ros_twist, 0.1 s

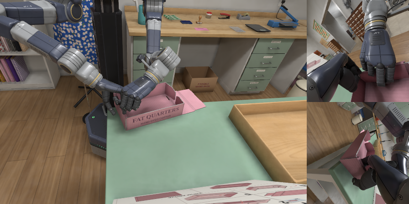R 527 -117 832, 48 4 -88, -4 100 3, 23, tips 15 28 124, 24 66 125, 6 66 125, -10 40 66, -21 39 59. L 586 -105 877, 13 -34 -93, -33 87 -36, 0, tips 21 -44 80, 17 -49 125, 6 -44 74, -10 -40 66, -22 -38 60. Base. Camera 1032 -237 1310, -68 36 -64, 41 91 8

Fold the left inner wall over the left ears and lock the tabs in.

right_twist: {linear: {x: -0.002, y: 0.000, z: -0.034}, angular: {x: 0.00, y: 0.00, z: 0.00}}
right_gripper: {position: 0.022}
right_thumb: {thumb_x: 0.000, thumb_y: 0.000, thumb_z: 0.000}
right_index: {index_x: 0.000, index_y: 0.000, index_z: 0.000}
right_middle: {middle_x: 0.000, middle_y: 0.000, middle_z: 0.000}
right_ring: {ring_x: 0.000, ring_y: 0.000, ring_z: 0.000}
right_little: {little_x: 0.000, little_y: 0.000, little_z: 0.000}
left_twist: {linear: {x: 0.002, y: 0.003, z: -0.015}, angular: {x: 0.00, y: 0.00, z: 0.00}}
left_gripper: {position: 0.000}
left_thumb: {thumb_x: 0.000, thumb_y: 0.000, thumb_z: 0.000}
left_index: {index_x: 0.006, index_y: 0.009, index_z: -0.007}
left_middle: {middle_x: 0.000, middle_y: 0.000, middle_z: 0.000}
left_ring: {ring_x: 0.000, ring_y: 0.000, ring_z: 0.000}
left_little: {little_x: 0.000, little_y: 0.000, little_z: 0.000}
cmd_vel: {linear: {x: 0.000, y: 0.000}, angular: {z: 0.00}}
